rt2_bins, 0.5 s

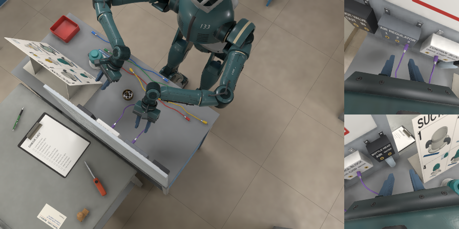R 596 -192 1087, 63 -23 -74, -32 -95 1, 42. L 647 94 1072, 61 11 -78, 17 -99 -1, 37. Base. Camera 865 402 2431, -25 -17 -95, -60 80 2

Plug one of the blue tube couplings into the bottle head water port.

0 109 54 127 132 135 81 151 83 129 136 129 127 195 152 128 128 128
